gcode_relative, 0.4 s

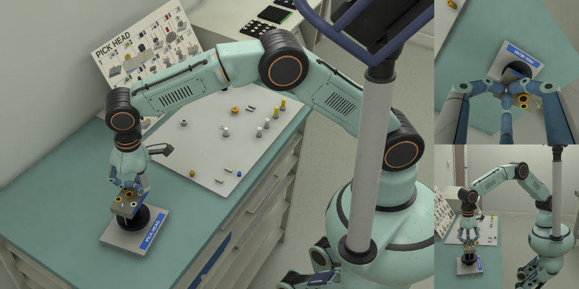R 383 473 139, 0 0 -100, -39 92 0, 10, tips 0 -14 132, 11 6 133, -11 6 133. Base. Camera -285 889 1041, 49 -52 -70, -72 -69 1

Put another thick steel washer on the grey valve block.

G91 G1 X0.0 Y0.0 Z0.0 A0.0 B0.0 C0.0 S21.9
M100 (thumb) 0.0 -3.0 0.0
M100 (index) 3.1 2.2 0.1
M100 (middle) -4.1 2.2 0.1
